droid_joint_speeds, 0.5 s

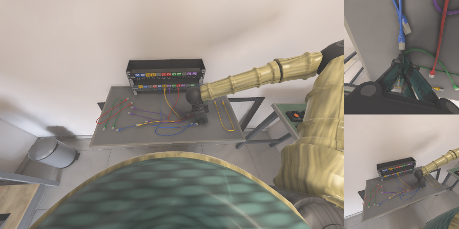R joints 105 43 54 129 -97 -86 1, 532 -222 32, -4 -39 -92, 99 -12 0, 3. Torso joints 732. Base. Head -3 54. Camera 124 -4 671, 59 -3 -81, -5 -100 0

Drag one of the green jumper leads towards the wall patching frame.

[0.25, 0.08, 0.12, -0.02, 0.22, -0.15, -0.30, 1.00, 0.000, 0.000, 0.000, 0.000, 0.00, 0.00]
